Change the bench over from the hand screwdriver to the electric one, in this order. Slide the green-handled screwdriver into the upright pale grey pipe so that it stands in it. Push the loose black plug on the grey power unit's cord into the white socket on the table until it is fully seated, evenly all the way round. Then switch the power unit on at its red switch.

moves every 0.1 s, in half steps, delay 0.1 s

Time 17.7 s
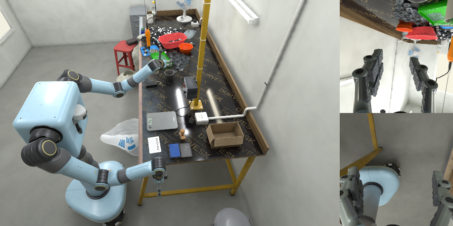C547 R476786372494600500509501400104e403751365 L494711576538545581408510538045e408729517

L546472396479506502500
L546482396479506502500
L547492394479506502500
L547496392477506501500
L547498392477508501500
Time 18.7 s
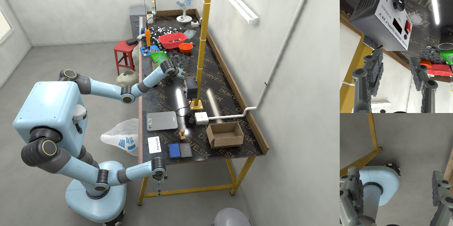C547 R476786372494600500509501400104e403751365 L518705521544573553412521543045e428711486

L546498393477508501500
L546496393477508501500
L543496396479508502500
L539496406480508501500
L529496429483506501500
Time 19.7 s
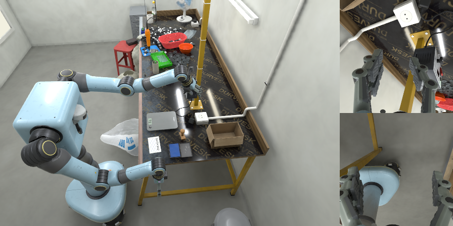C547 R476786372494600500509501400104e403751365 L535704480544585527415530543045e435682472

hold
R500500500
R500506500 L500506500
R499516501499500501500e501516501 L500518500e503518500
R497528500e501532501 L500530500e504536498
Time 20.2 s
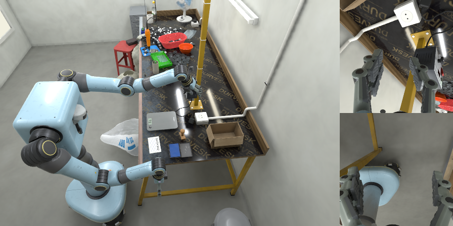C547 R476787372494600500509501400104e403751365 L535705480545585526415531544045e435683473

R500540500e500544500 L500540500e506550500
R500550500e499546499 L500542500500500500500e506556500
R494566500500500503500e496548499 L499552499e504562498
R492562500e496546499 L500548500e504558498
R493554499500500503500e499544499 L500542500e506552500
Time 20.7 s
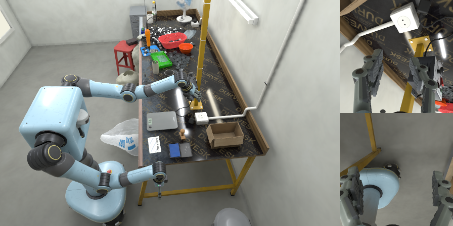C547 R475800372492600500509500400104e403762365 L535716480545586526415531544045e436697472

R493548499500500503500e500544500 L499536501e506548500
R493552499499500504500e500544500 L500538500e507552498
R493556499499500504500e500546500 L500542500e507554498
R493556499499500504500e500546500 L499540499e507554498
R492556500500500503500e499546499 L497540500e507552498
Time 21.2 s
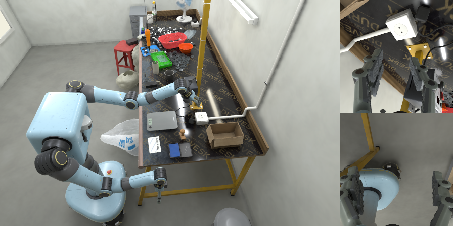C547 R473817372488599499509500400104e402777365 L535729480544586526415531544045e438715472

R492554500500500503500e499546499 L499538501e507550498
R490552499499500504500e499546499 L500536500e508550500
R490554499500500506500e500548500 L500538500e507550498
R490558499500500506500e499548499 L500540500e507552498
R490558499e497548500 L499540499e507552498
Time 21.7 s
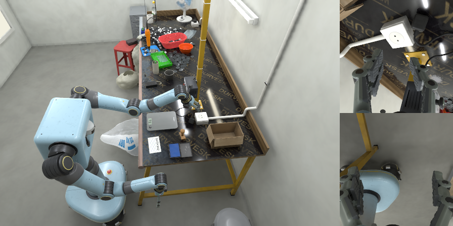C547 R471830372485599499509501400104e402787365 L535739480545586526415531543045e439726472

R490556499499500504500e497546500 L499538499e507550498
R490554499499500504500e497546500 L497534500e507548498
R490554499500500506500e499546499 L499536501e508550500
R487556499500500506500e497548500 L500536500e510550498
R487560499500500506500e496550499 L499536499e508552497
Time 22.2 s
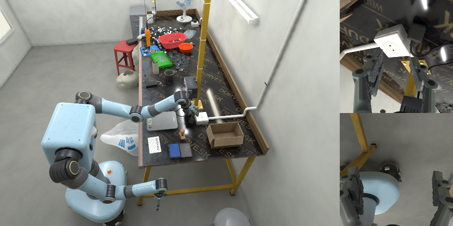C547 R468848372480598499509501400104e401802365 L535751480544586526415531543045e441743471

R487556499499500504500e497548500 L499532499e510550498
R490542499499500504500e497548500 L497524500e510544498
R493526499e500534500 L499512501e508530500
L497500500
R500500500
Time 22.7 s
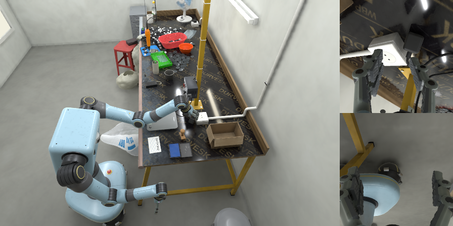C547 R466859371476597498509500400104e401812365 L535758480544586526415531543045e443753470

hold
L501506501500500500500
hold
E500550
L499500499
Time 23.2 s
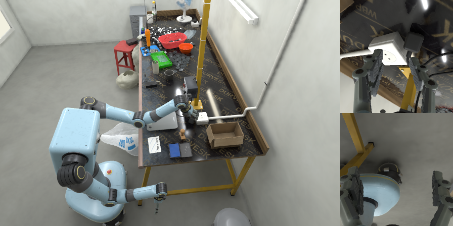C547 R466859371476597498509500400104e401811365 L535757480545585526415531543045e444753470

hold
hold
hold
hold
L490514496492502512500
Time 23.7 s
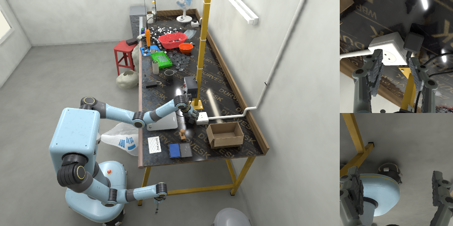C547 R466859372476597498509500400104e401811365 L535757480545585526415531543045e443753470

L481530491486502525500
L474542490479504535500
L473548489478506539500
L482544499482504529500
L495534506491500513500
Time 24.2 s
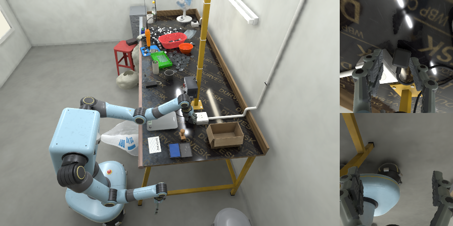C547 R466859372476597498509500400104e401811365 L530766478524596513411516543045e446746475

L503528511496500504500
L508526510
L508520510
L505514507
L502506504
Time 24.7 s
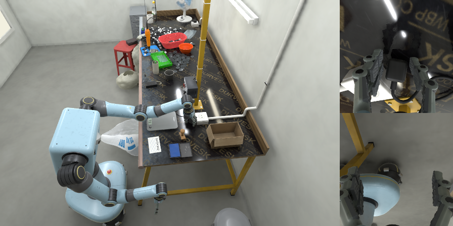C547 R466859372476597498509500400104e401811365 L531774480517598509410512543045e446744478

hold
L500500500
hold
L499500499500500500460
L499498499500500500460
L500498500500500500460
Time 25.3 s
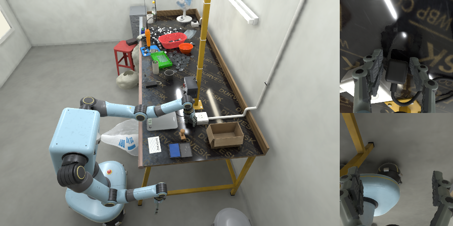C547 R466859371476597498509500400104e401811365 L531775481518598509411512543039e446745479

L499498501501500499460
hold
L499500499500500500500
hold
hold
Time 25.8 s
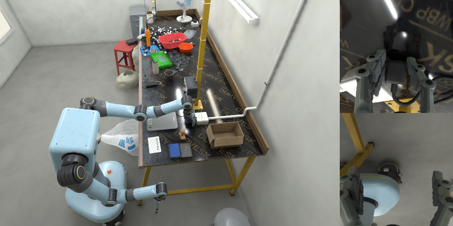C547 R466859371476597498509500400104e401811365 L531775481518598509411512543035e446745478

L497494497497492497500
L494488495493482496500
L491478489488468492500
L491470486484456488500
L497468489480450487500
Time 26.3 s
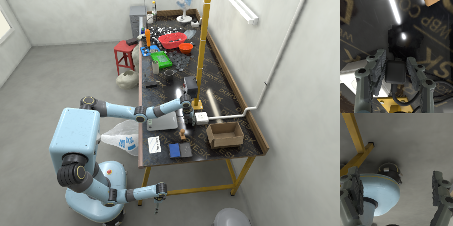C547 R466859372476597498509500400104e401811365 L530771479521598506405519525035e445748478

L505468494480446487500
L513470501481442485500
L517470502481442485500
L520470505481442485500
L519470506482442484500
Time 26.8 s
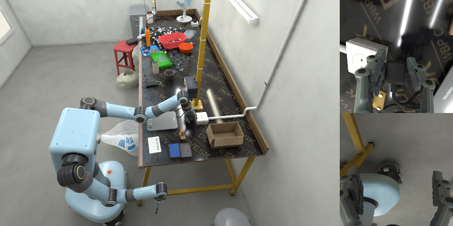C547 R466859371476597498509500400104e401811365 L533764478532595501410531471035e445749479

L517470505481444483500
L519470503481444483500
L522470509481442485500
L523474510479442484500
L531482520478444483500
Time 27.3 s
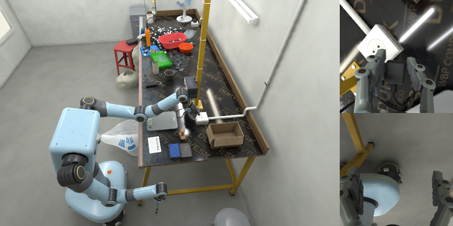C547 R466859371476597498509500400104e401811365 L539756480545589505444533424036e445748479

L538490529475446483500
L543494536472446483500
L543502536471448482500
L535506529475450483500
L525508520478454485500
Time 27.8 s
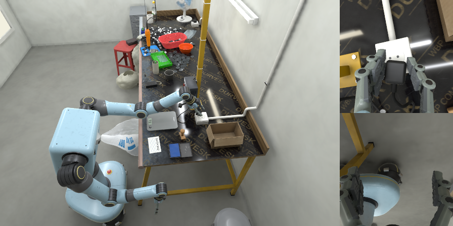C547 R466859372476597498509500400104e401811365 L549755488555583508492515401036e446742483

L513506509484464488500
L504504504491476492500
L501502501496488496500
hold
hold
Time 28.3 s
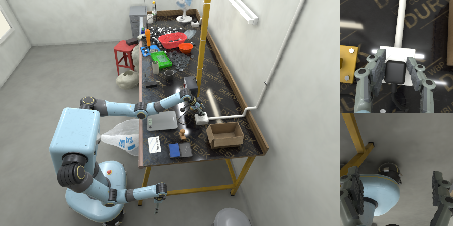C547 R466859371476597498509500400104e401811365 L552756490558580513517504401036e446743483

hold
L511500502500500503500
L520502505499500504500
L514502505
L503506503
L499512501500500500500
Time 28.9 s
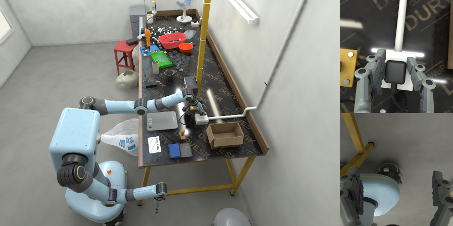C547 R466859371476597498509500400104e401811365 L555757491556582513516504401036e447735483

L500516500
L500516500
L497514500
L497510500
hold
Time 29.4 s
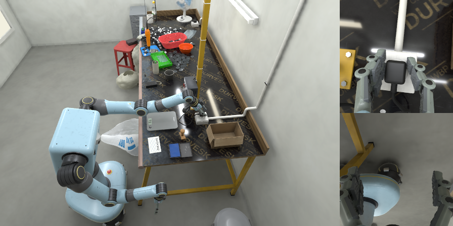C547 R466859371476597498509500400104e401811365 L555760491557581513516504401036e447738483

hold
L497528500
L497548500
L499558501
L499562501499498507500
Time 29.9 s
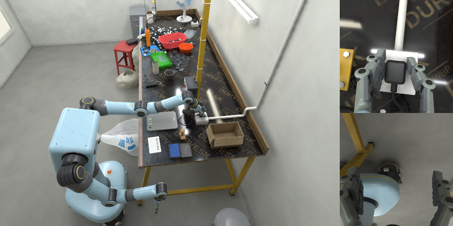C547 R466859371476597498509500400104e401811365 L555762491558581513516504401036e447741483

L499558501
L499554501
L499538501499498507500
L499518501
L499504501
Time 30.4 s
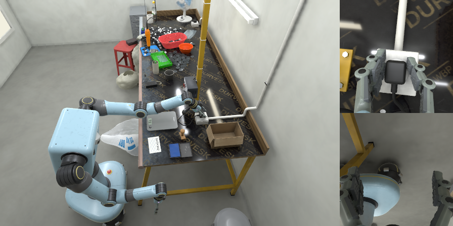C547 R465859371476597498509500400104e401811365 L555763491559580513516505401035e446742483

L497494500
L497492500
hold
hold
hold
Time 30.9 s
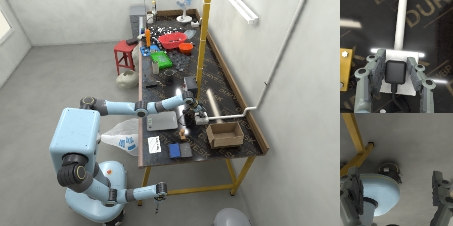C547 R466859372476597498509500400104e401812365 L555763491557581512515504401035e447741483

L497492500500498500519
hold
hold
hold
hold
